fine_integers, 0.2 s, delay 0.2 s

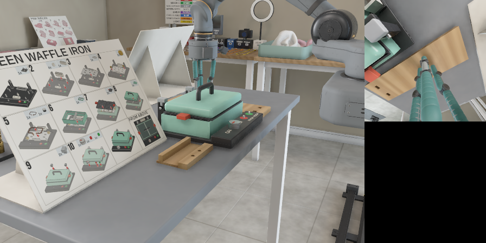R 598 -140 39, 0 0 -100, 98 18 0, 31. Base. Camera 43 1014 355, 46 -83 -31, -88 -48 0
59782,-14042,3931,-20115,-24093,33,3106,0,0,0

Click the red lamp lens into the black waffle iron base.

59792,-14061,3119,-20130,-24107,1,709,-1,-16,0
